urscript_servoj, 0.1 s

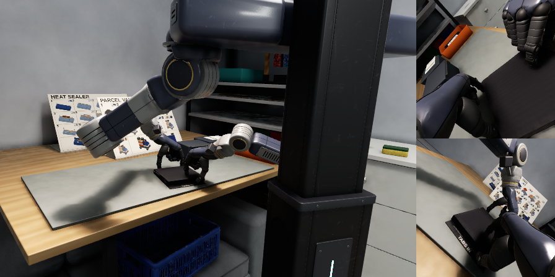R joints 18 12 -80 108 -16 -61 34, 369 125 36, 25 19 -95, 77 55 32, 22, tips 14 21 124, 15 73 126, 6 44 74, -10 40 66, -21 39 60. L joints 49 58 -77 74 87 -73 -62, 514 176 24, 1 1 -100, -19 98 1, 50, tips 15 -2 124, 15 -91 125, 6 -43 74, -10 -40 66, -21 -39 59. Torso joints 623. Base. Camera -546 366 363, 93 -30 -20, -30 -95 4
servoj([0.3060, 0.2054, -1.3993, 1.8797, -0.2866, -1.0632, 0.5910]) # right
rq_move(196) # right
set_thumb([0.014, 0.021, 0.124]) # right
set_index([0.015, 0.073, 0.126]) # right
set_middle([0.006, 0.044, 0.074]) # right
set_ring([-0.010, 0.040, 0.066]) # right
set_little([-0.021, 0.039, 0.060]) # right
servoj([0.8479, 1.0087, -1.3408, 1.3000, 1.5170, -1.2804, -1.0846]) # left
rq_move(122) # left
set_thumb([0.015, -0.002, 0.124]) # left
set_index([0.015, -0.091, 0.125]) # left
set_middle([0.006, -0.043, 0.074]) # left
set_ring([-0.010, -0.040, 0.066]) # left
set_little([-0.021, -0.039, 0.059]) # left
set_torso([0.623])
set_base([0.000, 0.000, 0.0000])

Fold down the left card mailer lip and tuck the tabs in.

servoj([0.3013, 0.2105, -1.3946, 1.8767, -0.2848, -1.0611, 0.5933]) # right
rq_move(238) # right
set_thumb([0.013, 0.032, 0.122]) # right
set_little([-0.022, 0.039, 0.060]) # right
servoj([0.8486, 1.0081, -1.3421, 1.3039, 1.5178, -1.2829, -1.0843]) # left
rq_move(123) # left
set_thumb([0.019, -0.003, 0.125]) # left
set_index([0.018, -0.092, 0.125]) # left
set_base([0.000, 0.000, -0.0001])
